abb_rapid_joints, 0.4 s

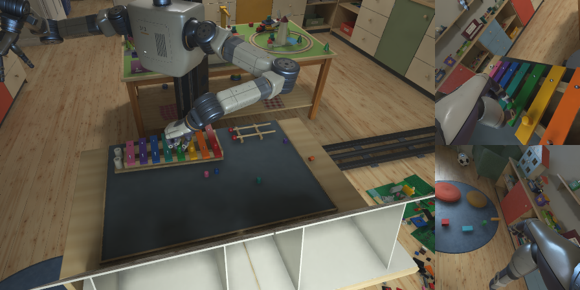R joints 69 62 -39 113 -113 96 -142, 536 -321 251, 0 0 -100, 100 0 0, 96, tips 15 -12 123, 21 106 124, 4 106 125, -13 107 122, -28 104 102. L joints 47 78 -49 107 115 -67 -58, 450 318 85, 2 -6 -100, -22 97 -6, 3, tips 16 -33 124, 16 -58 125, 7 -45 63, -10 -43 56, -22 -42 51. Torso joints 597. Base. Camera 1007 771 720, -66 -36 -66, -48 88 0
T_ROB_R: MoveAbsJ [68.5,61.6,-38.5,112.7,-113.5,95.9,-142.1], vmax, fine, tool0;
T_ROB_R: g_MoveTo 96.0;
T_ROB_R: Set_thumb [15.0,-12.0,123.1];
T_ROB_R: Set_index [21.1,105.6,124.2];
T_ROB_R: Set_middle [4.0,106.3,125.3];
T_ROB_R: Set_ring [-12.5,106.7,121.6];
T_ROB_R: Set_little [-28.1,104.4,102.2];
T_ROB_L: MoveAbsJ [47.0,78.2,-48.8,107.0,115.2,-67.0,-58.3], vmax, fine, tool0;
T_ROB_L: g_MoveTo 3.2;
T_ROB_L: Set_thumb [16.2,-33.5,124.0];
T_ROB_L: Set_index [16.4,-57.9,125.4];
T_ROB_L: Set_middle [6.7,-45.5,62.9];
T_ROB_L: Set_ring [-9.9,-42.9,55.6];
T_ROB_L: Set_little [-21.7,-41.6,50.9];
Set_torso [596.6];
Set_base [0.0,0.0,0.0];

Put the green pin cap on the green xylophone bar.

T_ROB_R: MoveAbsJ [68.5,61.6,-38.5,112.6,-113.5,95.9,-142.1], vmax, fine, tool0;
T_ROB_L: MoveAbsJ [46.4,78.1,-49.0,106.8,114.9,-66.3,-58.9], vmax, fine, tool0;
T_ROB_L: g_MoveTo 0.0;
T_ROB_L: Set_thumb [18.2,-49.5,118.9];
T_ROB_L: Set_index [18.6,-41.3,118.8];
T_ROB_L: Set_middle [6.6,-45.5,62.8];
T_ROB_L: Set_ring [-10.0,-43.2,55.5];
T_ROB_L: Set_little [-21.2,-41.2,51.7];
Set_base [-0.1,0.1,0.0];
